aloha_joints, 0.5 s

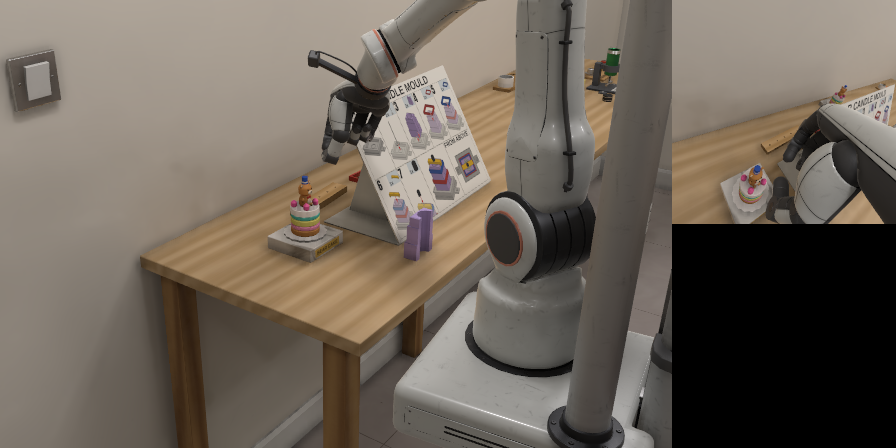R joints 34 0 125 -14 17 36, 548 -289 196, 28 16 -95, 50 -87 0, 13, tips 24 42 154, 25 91 157, 9 61 105, -14 57 94, -31 56 85. Torso joints 494. Base. Camera -162 971 744, 43 -79 -43, -88 -48 0
[0.591, 0.002, 2.173, -0.236, 0.295, 0.637, 0.10, 0.024, 0.042, 0.154, 0.025, 0.091, 0.157, 0.009, 0.061, 0.105, -0.014, 0.057, 0.094, -0.031, 0.056, 0.085, 0.494, 0.000, 0.000, 0.000]

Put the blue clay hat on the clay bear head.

[0.747, -0.122, 2.330, 0.588, 0.272, -0.200, 0.09, 0.024, 0.042, 0.154, 0.025, 0.091, 0.156, 0.009, 0.062, 0.105, -0.014, 0.057, 0.094, -0.030, 0.056, 0.085, 0.494, 0.000, 0.000, 0.000]
